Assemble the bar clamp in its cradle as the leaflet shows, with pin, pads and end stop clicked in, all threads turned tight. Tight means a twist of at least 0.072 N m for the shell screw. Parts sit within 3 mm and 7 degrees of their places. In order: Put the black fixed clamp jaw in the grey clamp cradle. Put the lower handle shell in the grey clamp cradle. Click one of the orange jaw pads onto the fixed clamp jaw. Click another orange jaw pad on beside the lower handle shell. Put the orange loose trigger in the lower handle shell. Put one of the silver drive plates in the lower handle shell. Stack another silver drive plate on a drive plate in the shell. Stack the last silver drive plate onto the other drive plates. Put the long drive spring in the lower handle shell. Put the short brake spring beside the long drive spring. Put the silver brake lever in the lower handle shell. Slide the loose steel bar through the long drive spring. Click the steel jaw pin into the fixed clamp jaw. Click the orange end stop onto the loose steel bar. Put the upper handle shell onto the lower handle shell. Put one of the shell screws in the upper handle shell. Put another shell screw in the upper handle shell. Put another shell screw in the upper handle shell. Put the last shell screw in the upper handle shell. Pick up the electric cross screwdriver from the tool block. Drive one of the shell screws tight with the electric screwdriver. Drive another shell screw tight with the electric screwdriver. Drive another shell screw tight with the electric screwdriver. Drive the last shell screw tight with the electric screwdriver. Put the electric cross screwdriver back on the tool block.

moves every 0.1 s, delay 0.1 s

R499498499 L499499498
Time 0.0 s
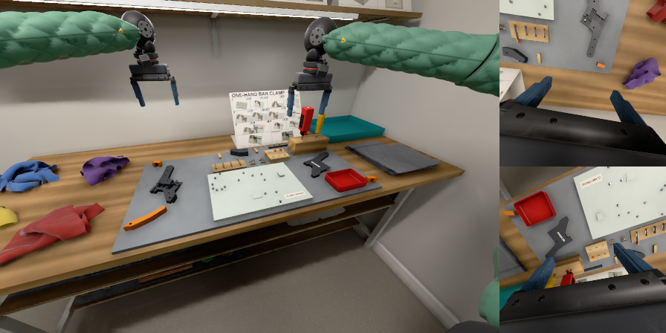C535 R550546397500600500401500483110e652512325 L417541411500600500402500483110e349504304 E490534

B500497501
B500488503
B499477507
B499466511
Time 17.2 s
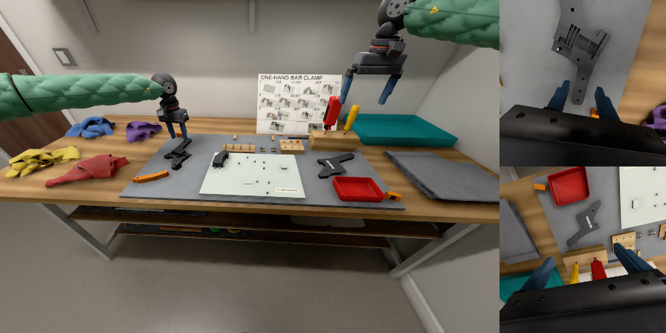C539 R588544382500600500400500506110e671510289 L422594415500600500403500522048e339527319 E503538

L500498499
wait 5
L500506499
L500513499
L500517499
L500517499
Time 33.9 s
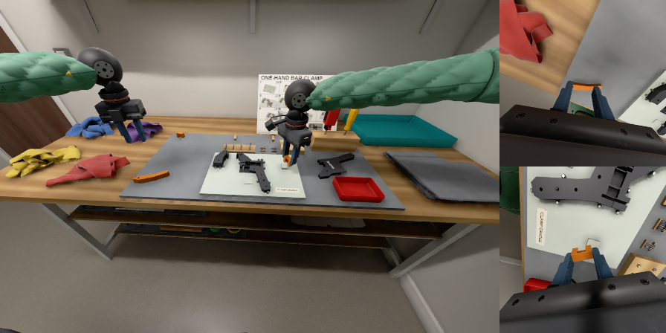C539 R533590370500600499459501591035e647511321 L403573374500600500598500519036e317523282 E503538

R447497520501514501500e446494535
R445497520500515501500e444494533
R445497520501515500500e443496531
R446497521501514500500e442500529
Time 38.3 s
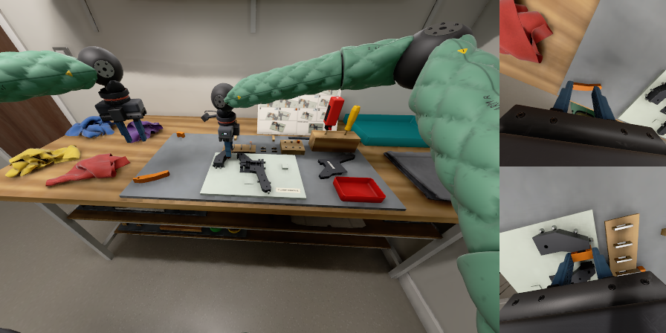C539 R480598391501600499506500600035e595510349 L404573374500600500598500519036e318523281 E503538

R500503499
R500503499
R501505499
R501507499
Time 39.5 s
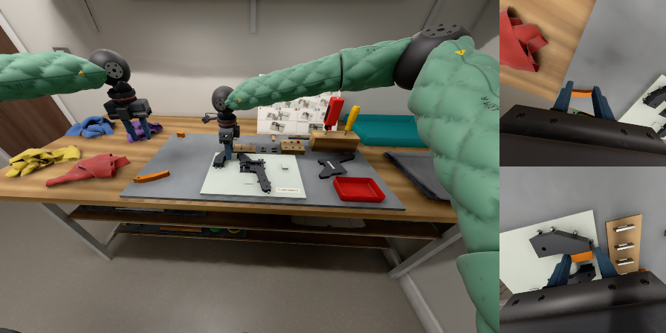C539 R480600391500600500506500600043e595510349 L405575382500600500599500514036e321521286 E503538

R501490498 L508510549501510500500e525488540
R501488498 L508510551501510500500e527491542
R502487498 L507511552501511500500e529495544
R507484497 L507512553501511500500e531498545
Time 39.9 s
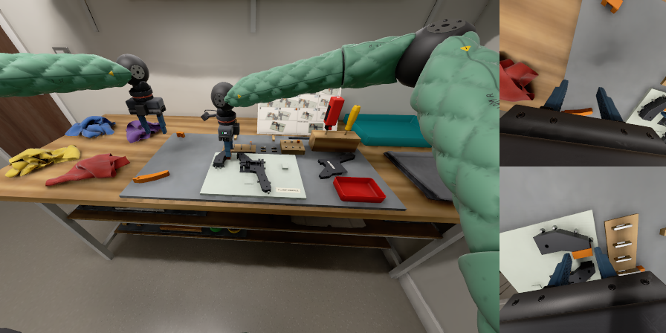C539 R480596391500600500506500600043e595509348 L408580403500600500600500499054e329516300 E503538

R516481495 L507511553501511500500e532501544
R532482491 L508511553501511500500e534503544
R546486486 L508511552501511500500
R554489484 L507511547501510500500
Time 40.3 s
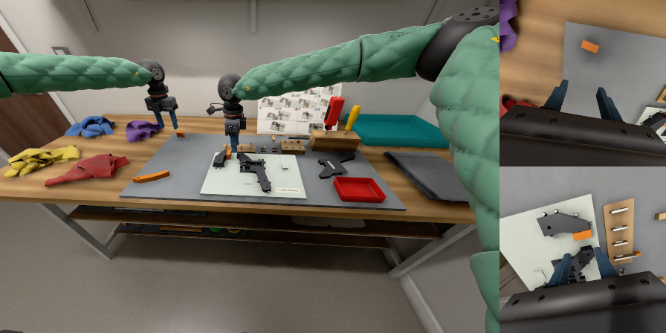C539 R489590388500600500506500600043e602505344 L411586425500600500599500483054e342515316 E503538

R556490483e547500479 L506511541501508500500
R556489483e546500477 L503513527501505500500
R556488483e547503475 L501513513501503500500
R555489483e545505474 L500508502
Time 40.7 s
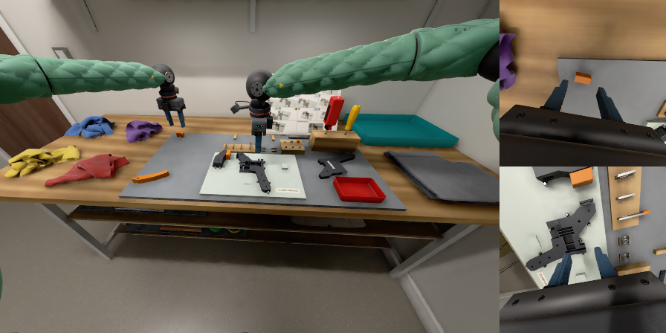C539 R511586381500600500506500600043e622503334 L412592439500600499596499474054e351518328 E503538

R556489483e545505471
R558489483e545506468
R556489484e542509468
R556489484e541510466 L500499500
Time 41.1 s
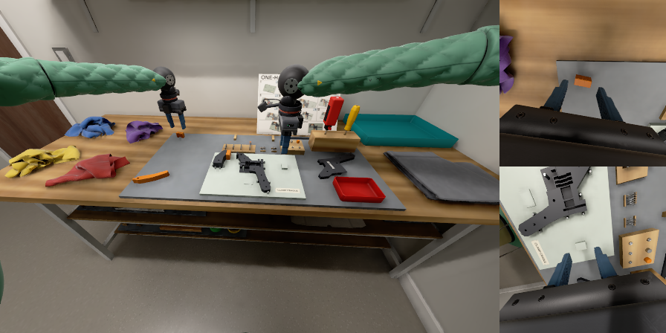C539 R534582375500600500506500600043e643504320 L412593440501600500596500473054e351519329 E503538

R555490484e539511465
R557489484e539512462
R556490484e537515462
R555489484e534517462
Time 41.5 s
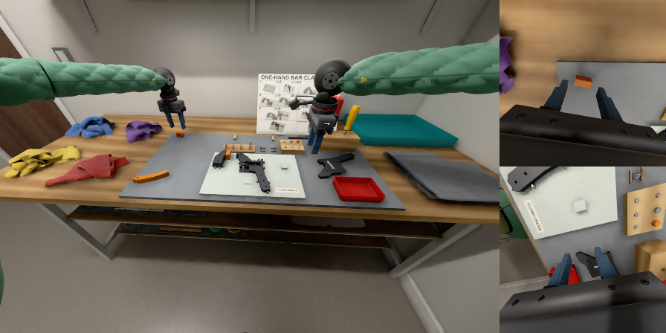C539 R556578368500600500506500600043e661507303 L412593440501600500596500473054e351520329 E503539

R557489483e533516458
R557489483
R555489483
R556489483
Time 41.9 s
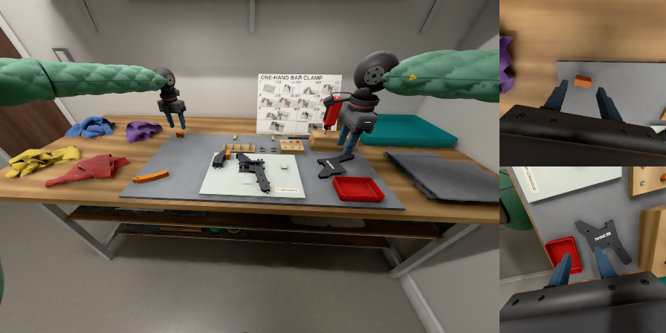C539 R579574362500600500506500600043e676514284 L412593440500600500596500473054e351520329 E503538

R555489484e522520460
R553490485e518517462 L500499499
R545492487
R531500491
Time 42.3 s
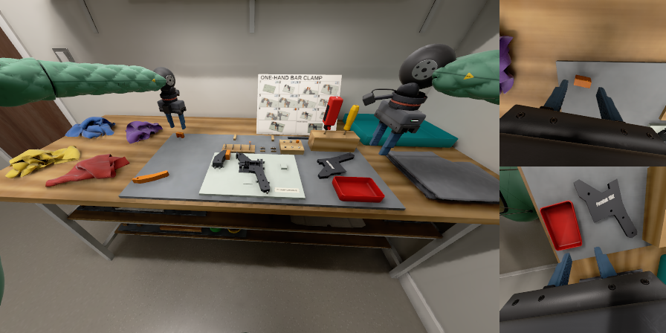C539 R601571356499600500506500600043e686523264 L412593440500600500596500473054e351520330 E503538

R517508495
R505508498
hold
hold
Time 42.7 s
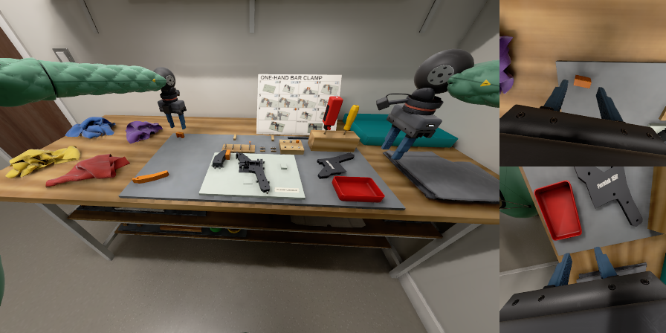C539 R608573354500600500506500600043e689529257 L412593441500600500596500473054e351520330 E503538

hold
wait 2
R497498499
hold
hold
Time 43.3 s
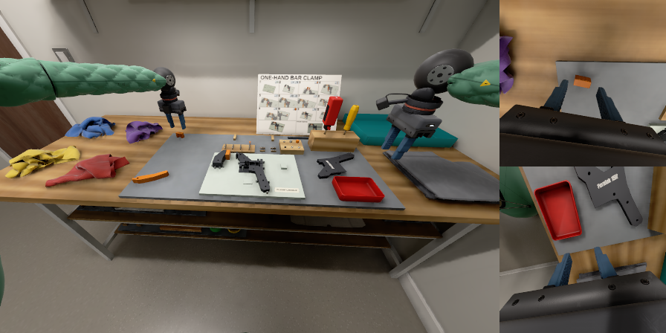C539 R608573354500600500506500600043e689529258 L412593441500600500596500473054e351520330 E503538

hold
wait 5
L499504499
L500510499
L500515498
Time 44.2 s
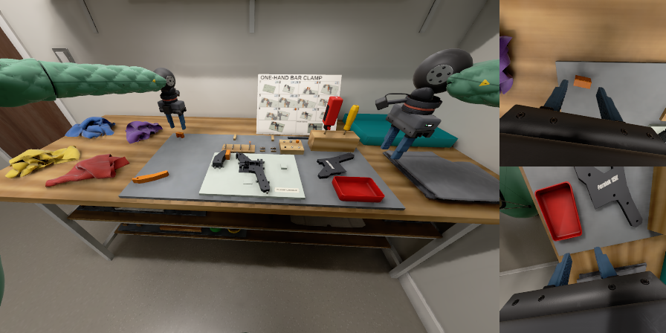C539 R607573354500600500506500600043e689529258 L411595441500600500596500473054e351520330 E503538

L499515499
L499514499
L499511499
L500507498
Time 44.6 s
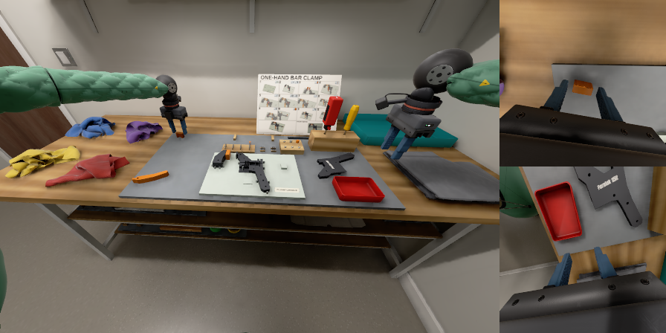C539 R607573354500600500506500600043e689529258 L412601440500600500596500473054e351523330 E503538

L500502498500500500470
hold
hold
hold
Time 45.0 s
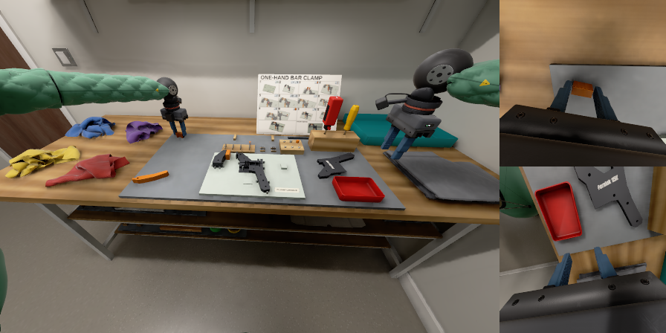C539 R607573354500600500506500600043e689529258 L412602440500600500596500473036e351524331 E503538

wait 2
L499498499
L499494499
L500490499500499500500
L505485496500496500500e507493504
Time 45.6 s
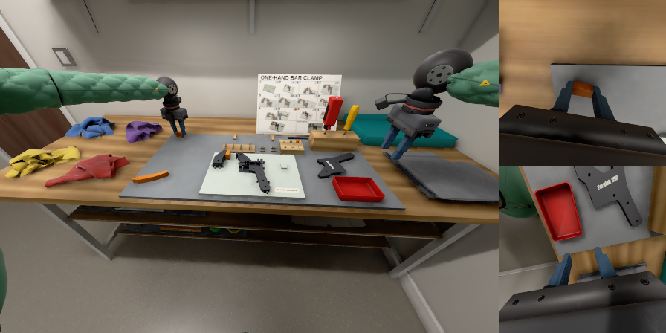C539 R607573354500600500506500600043e689529258 L412601440500600500596500473036e351523331 E503538

L513482490500491500500
L527484481500482500500
L539490473500473500500
L546494468500468500500e512486505
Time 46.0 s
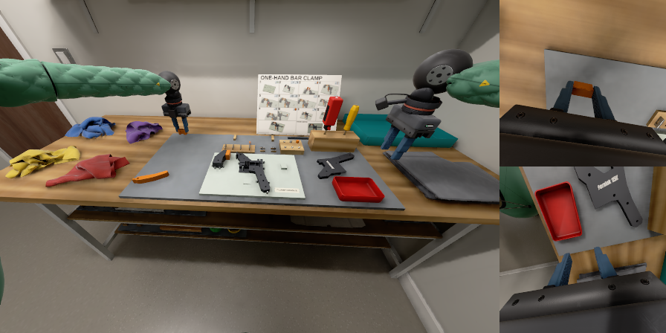C539 R607573354500600500506500600043e689529258 L419596435500600500600500492036e351519330 E503538

L549493466500466500500
L549493465499465500500
L550493465499465500500
L549493466500465499500e521483510
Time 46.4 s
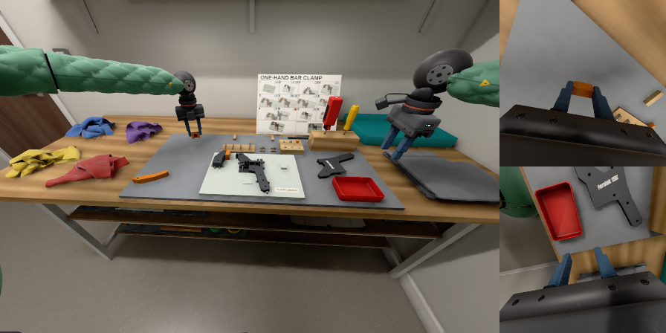C539 R607573354500600500506500600043e689529258 L439594422499600500592501539036e354512330 E503538

L550493465500465499500e524479510
L548493465500466499500
L549493466500465500500
L549493466499465500500
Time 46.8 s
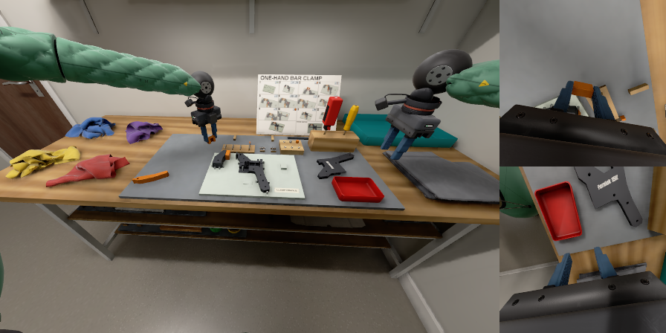C539 R607573354500600500506500600043e689529258 L460591408500600501563500578036e362503332 E503538

L549493466499465499500e535478511
L545494468500468499500
L539495472500472500500
L526502481500481500500
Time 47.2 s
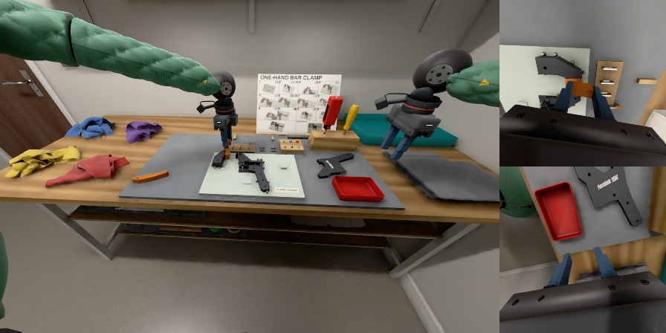C539 R607573354500600500506500600043e688529258 L479589394499600500520500598036e374492334 E503539

L513509490500490499500
L503509496500496499500
hold
hold
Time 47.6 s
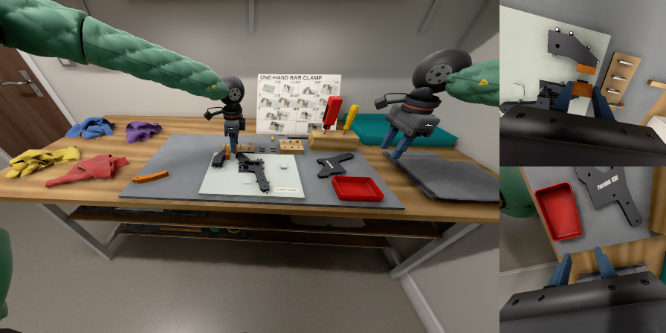C539 R607573354500600500506500600043e688528258 L485592391500600500506500600036e380490336 E503538

hold
hold
hold
L499499499
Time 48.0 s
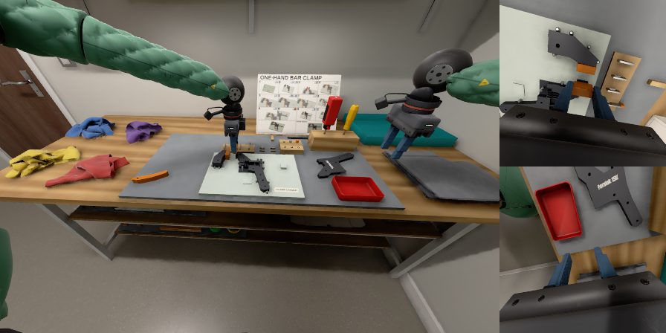C539 R607573354500600500506500600043e688529258 L485592391500600500506500600036e380490336 E503538

hold
hold
L498499499
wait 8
L499499499
L499500499
L499501499
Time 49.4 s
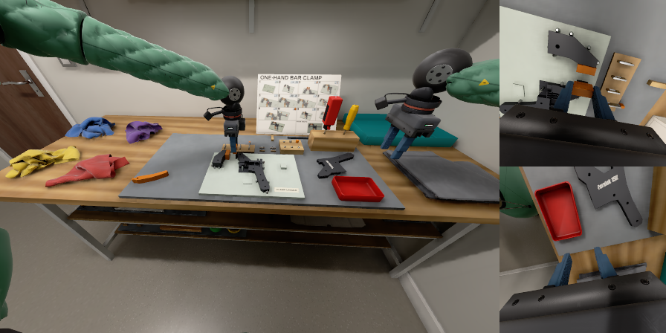C539 R607573354500600500506500600043e688528258 L485592391500600500506500600036e380490336 E503538

L500501499
L500501499
L499501499
L499502499
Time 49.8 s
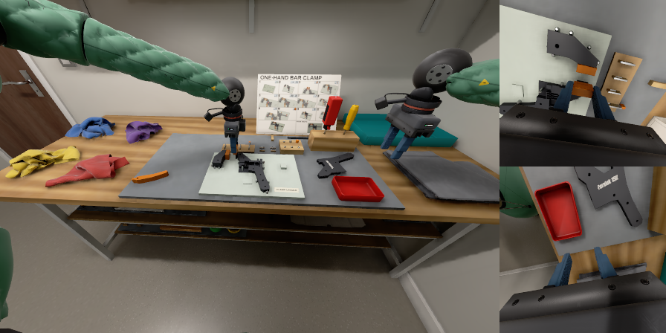C539 R607573354500600500506500600043e688528258 L485593391500600500506500600036e380490337 E503538

L499502499
L499502499
L499502499
L499504499
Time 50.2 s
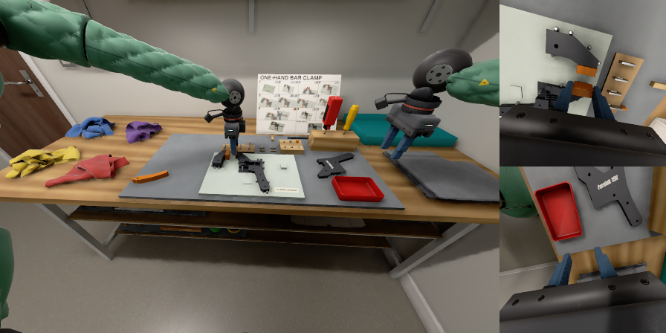C539 R607573354500600500506500600043e688528258 L485594391500600500506500600036e380491337 E503538

L499506499
R499499500 L499508500499500500500
L499510500
L499512499
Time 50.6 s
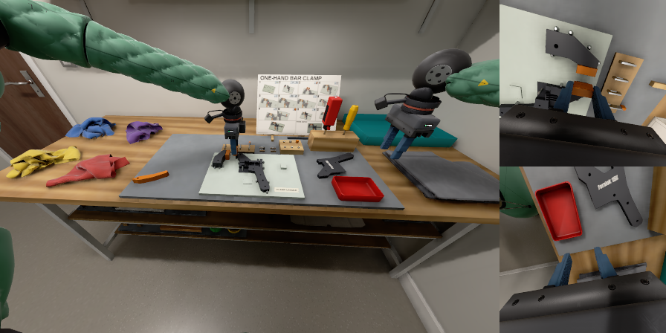C539 R607573354500600500506500600043e688529259 L485594391500600501506499600036e380491338 E503538

R499499500 L499500500500500500500
L499499500
hold
hold
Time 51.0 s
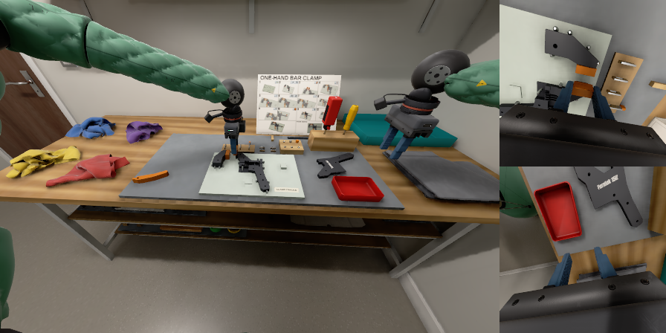C539 R607573355500600500506500600043e688528259 L485594391500600500506500600036e380492338 E503538

hold
hold
hold
L499499499
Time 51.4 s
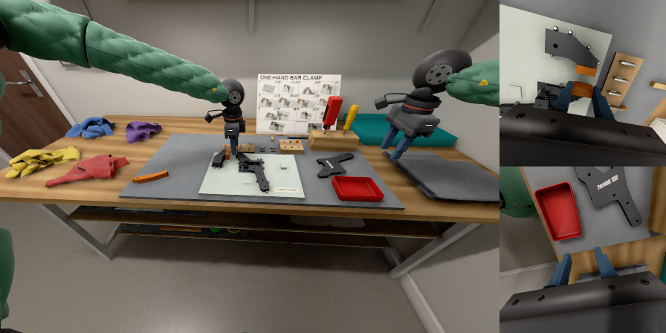C539 R607573354500600500506500600043e688528258 L485594391500600500506500600036e380491337 E503538

L500500498
hold
L499499499
hold
L498499499
L498499498
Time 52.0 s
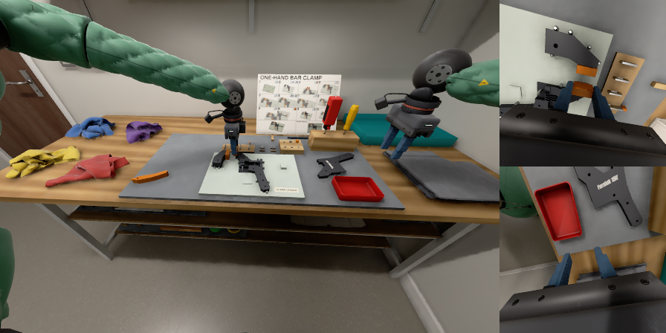C539 R607573354500600500506500600043e688528258 L485595391500600500506500600036e380491337 E503538

hold
L500498499
hold
hold
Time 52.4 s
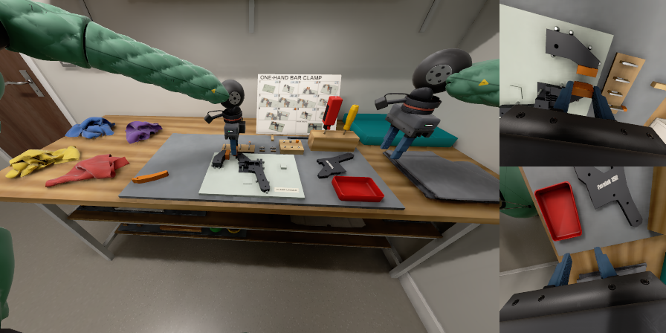C539 R607573354500600500506500600043e688528258 L485595391500600500506500600036e380491337 E503538

L500499500
L499499500
hold
L498499499
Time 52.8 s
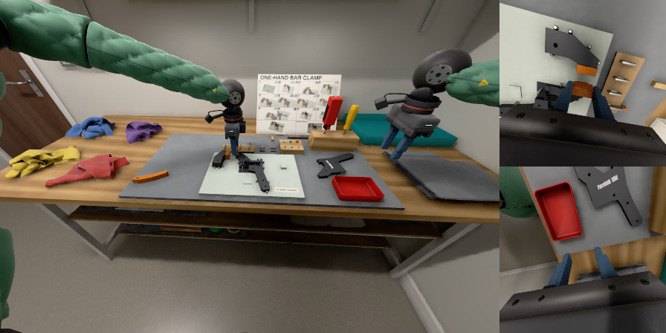C539 R607573354500600500506500600043e688528258 L485595391500600500506500600036e380492338 E503538

L498499499
hold
L498498499
L498498498
hold
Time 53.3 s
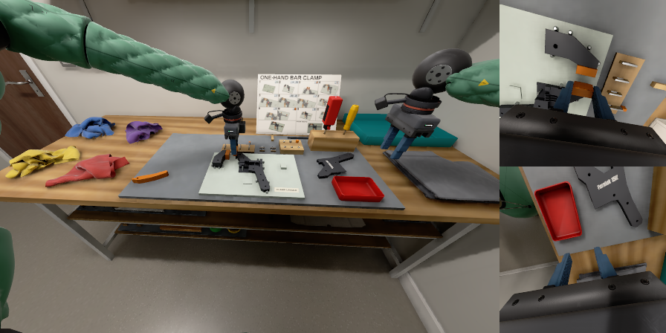C539 R607573354500600500506500600043e688528258 L485595391500600500506500600036e380492337 E503538

L499499498
L500499498
hold
hold
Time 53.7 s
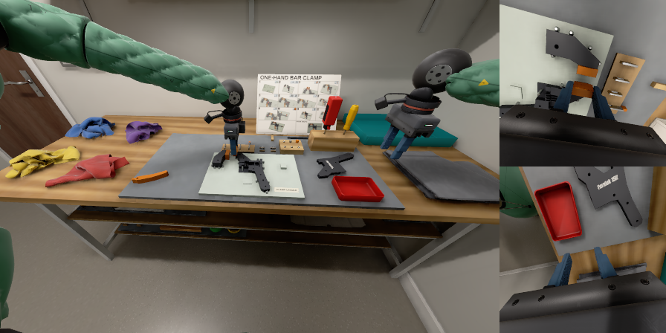C539 R607573354500600500506500600043e688528258 L485595390500600500506500600036e380491337 E503538

hold
L499499500
L499500500
L499502500
L499503499
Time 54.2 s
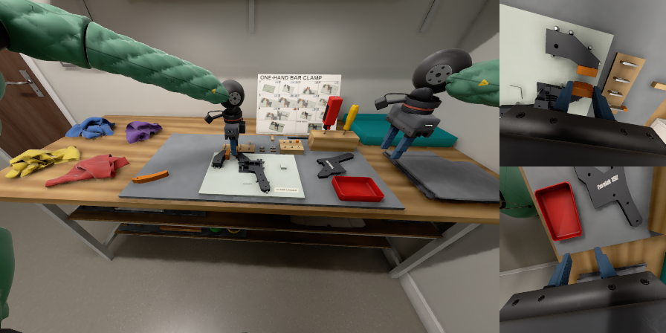C539 R607573354500600500506500600043e688528258 L485595391500600500506500600036e380492337 E503538

L499504499
L499503499
L499503499
L499503499
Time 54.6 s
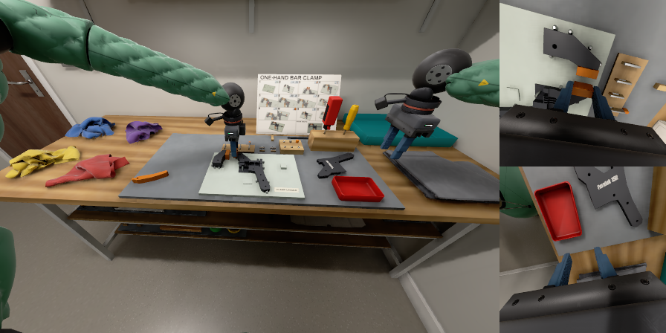C539 R607573354500600500506500600043e688528258 L485597391500600500506500600036e380492338 E503538

L499504499
L499504499
L499503499
L499503499
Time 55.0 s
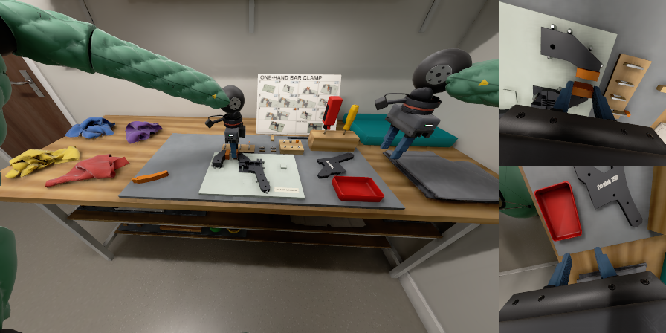C539 R607573354500600500506500600043e688528258 L485599390500600500506500600036e380493339 E503538

L499503499
L499505499
L499507499
L499508499
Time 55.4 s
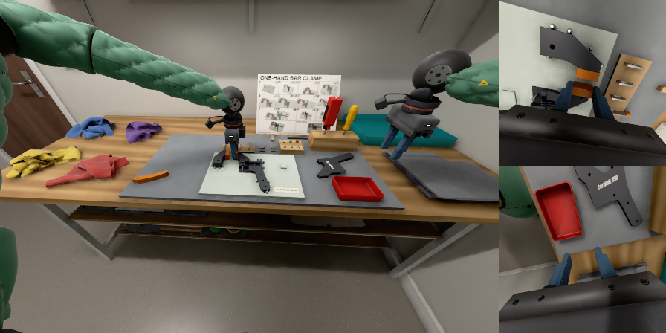C539 R607573354500600500506500600043e688529259 L485600391500600500506500600036e380494339 E503538

hold
hold
L499503499
L499500498500500500510
L499499498500500500508
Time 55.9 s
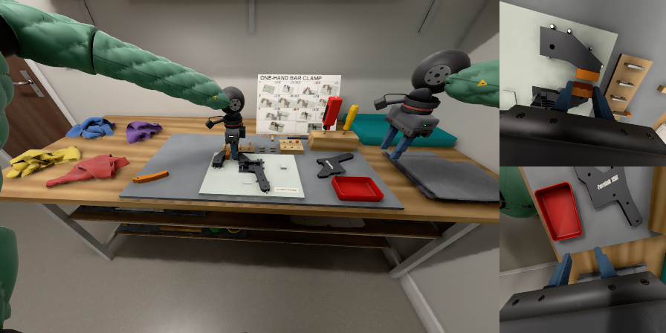C539 R607573355500600500506500600043e688528259 L485600391500600500506500600036e380494340 E503538

hold
hold
L499497498
L499494499
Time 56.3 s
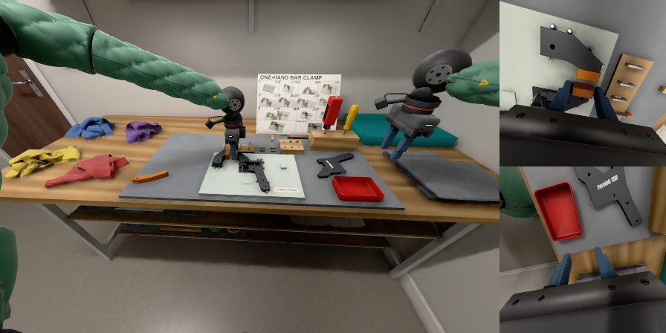C539 R607573354500600500506500600043e688528258 L485600390500600500506500600044e380494339 E503538

L499491499
L499490499
L498489499
L493486497500499500500
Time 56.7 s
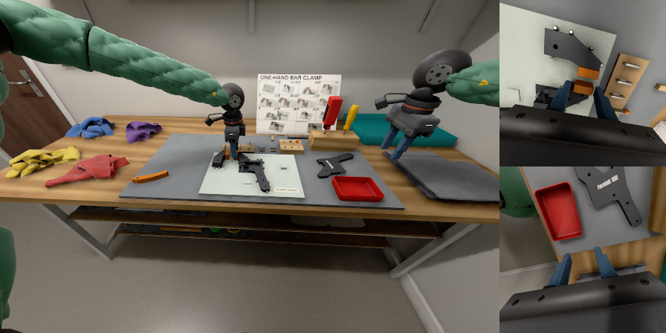C539 R607573354500600500506500600043e688528258 L485597390500600500506500600044e380493338 E503538

L485484494500498500493
L471488488500496500500e478497485
L458494482500495500500e467499478
L449497479500493500500e460503473
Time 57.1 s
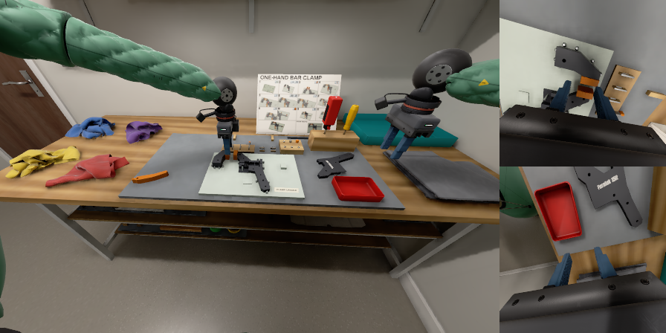C539 R607573354500600500506500600043e688528258 L477592387500600500502500600037e374491333 E503538

L446498478500493500500e458507471
L447499478500493500500e456512470
L449499478499493500500e452527472
L447499478499493500500e447542470
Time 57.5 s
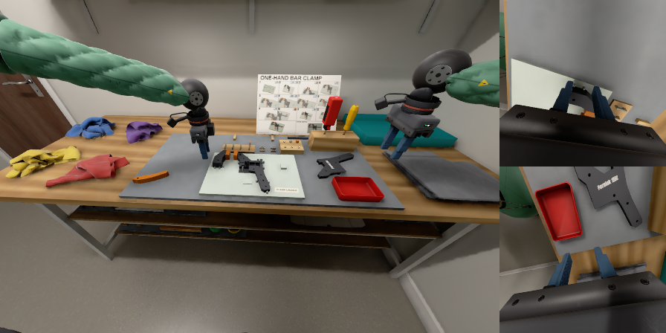C539 R607573354500600500506500600043e689529259 L456592379501600500493500600037e355493320 E503538

L446499479500493500500e448545466
L447499479500493501500e455537464
L447498478500493501500e457541461
L447498477500493500500e460541457
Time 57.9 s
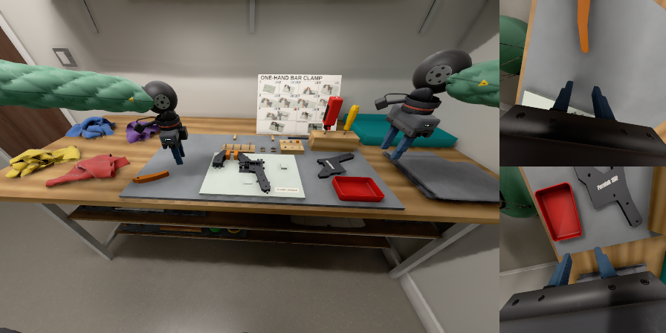C539 R607573354500600500506500600043e689529258 L434592370500600500483500598037e333509304 E503539

L449499479499493500500e466536457
L451499480499493500500e471537459
L458501483500494501500e477537466
L471507488500496501500e486525478
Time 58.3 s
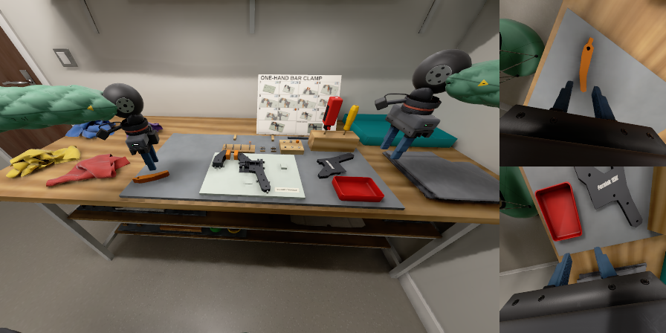C539 R607573355500600500506500600043e689529259 L414591362501600500473500596037e317526285 E503538

L486511493
L496508498
hold
L500499499
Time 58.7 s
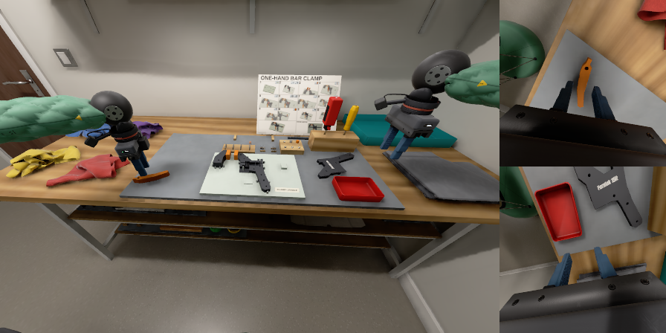C539 R607573355500600500506500600043e689529259 L408595360500600500471500596037e313533278 E503538

hold
hold
hold
L501498500
hold
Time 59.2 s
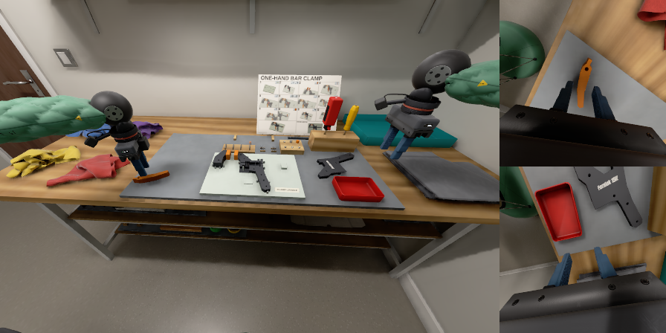C539 R607573355500600500506500600043e689529259 L408595360500600500471500596037e313533278 E503538

L501498499
hold
hold
L500499499
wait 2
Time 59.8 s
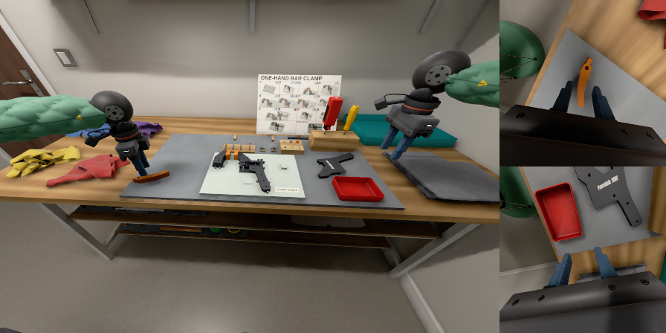C539 R607573355500600500506500600043e689529259 L409595360500600500471500596037e313533278 E503538

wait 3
L500504499500499500500
L500510499
L500515499
L500515500
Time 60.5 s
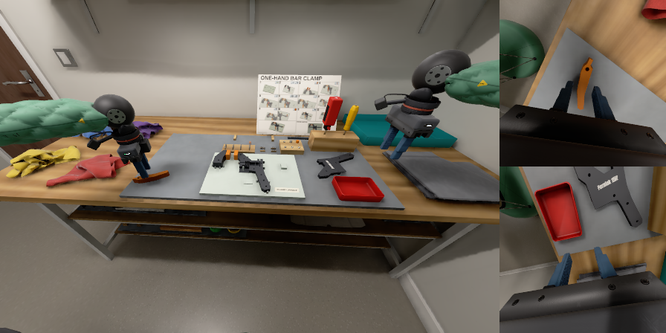C539 R607573355500600500506500600043e689529259 L409598360500600500470500595037e313534278 E503538

L501514499
L500512499
L500507499
L500502499500500500472
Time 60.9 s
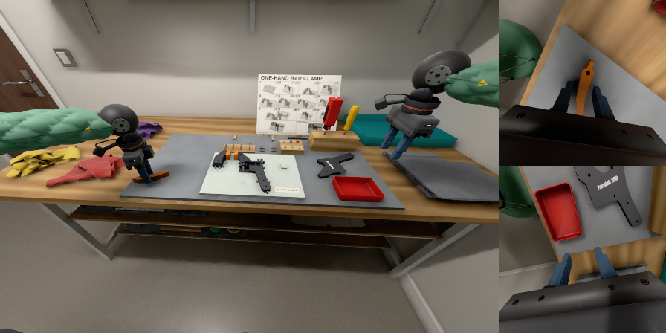C539 R607573355500600500506500600043e689529259 L409604360500600500470500595037e313535279 E503538

hold
hold
hold
hold
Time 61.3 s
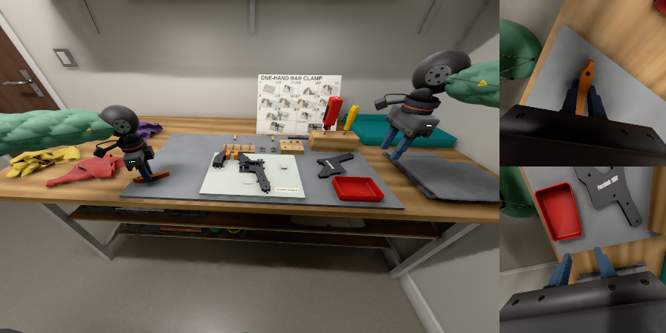C539 R607573355500600500506500600043e689529259 L409604360500600500470500595018e313536279 E503538

hold
L500498499
L500495499
L501490499
L506485499500504500500
L515482499500509500500
